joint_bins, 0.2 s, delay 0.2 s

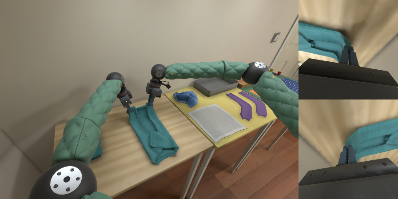R joints 109 33 -106 83 -64 74 -28, 901 -102 918, 3 27 -96, -96 26 5, 4. L joints 109 21 -108 69 -55 81 -62, 935 29 919, -11 -24 -96, 96 -26 -5, 4. Torso joints 449. Base. Camera 384 352 1464, 61 -52 -60, -65 -76 1

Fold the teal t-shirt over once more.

133 130 128 136 123 127 133 7 133 134 129 140 125 123 133 8 128 128 128 128
